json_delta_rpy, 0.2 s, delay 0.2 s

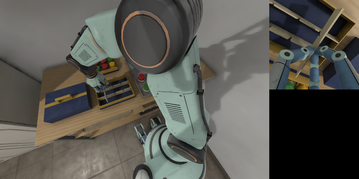R 387 268 920, 0 -4 -100, 1 100 -4, 0, tips 0 -10 146, 6 4 146, -6 4 146. Base. Camera 36 185 1433, 44 -19 -88, -39 -92 0

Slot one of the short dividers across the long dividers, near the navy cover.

{"arm": {"position": {"x": 0.6, "y": -0.2, "z": -6.9}, "rotation": {"roll": 0.4, "pitch": 0.9, "yaw": 0.0}}}
